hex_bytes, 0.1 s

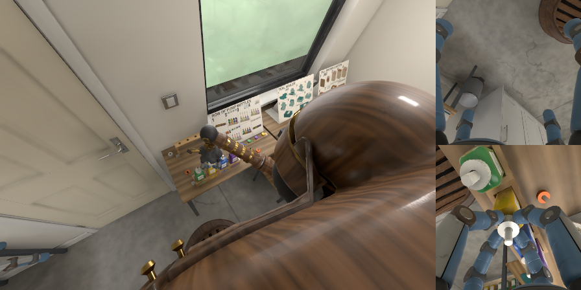R -40 790 411, 0 100 0, 67 0 74, 27, tips 0 -23 179, 23 0 179, 0 24 179, -24 0 178. L -611 546 -92, 0 100 0, 82 0 57, 195, tips 0 110 179, 110 0 179, 0 -110 179, -110 0 179. Base. Head -35 55. Camera 1739, 0 82 57, 100 0 0

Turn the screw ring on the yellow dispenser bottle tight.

800800800800800800EEE8007B982384D8008267F384D8267C0800826800800800800800800000800800800800800800800800800800800800800800800800800
